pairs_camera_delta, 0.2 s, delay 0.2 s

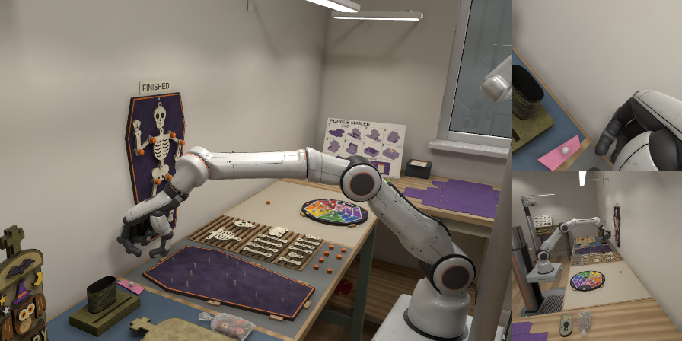R -295 233 1166, -3 96 28, -99 -8 14, 8, tips 24 46 155, 25 89 157, 9 62 105, -14 57 94, -30 55 85. Base. Camera 641, 5 -96 -28

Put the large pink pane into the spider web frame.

position x=-34 y=+40 z=-2 rotation rx=-0.3 ry=-1.7 rz=+0.5 grip=-1 thumb thumb_x=+0 thumb_y=+0 thumb_z=+0 index index_x=+0 index_y=-1 index_z=+0 middle middle_x=+0 middle_y=+0 middle_z=+0 ring ring_x=+0 ring_y=+0 ring_z=+0 little little_x=+0 little_y=+0 little_z=+0 | base forward=+0 left=+0 turn_left=+0.0
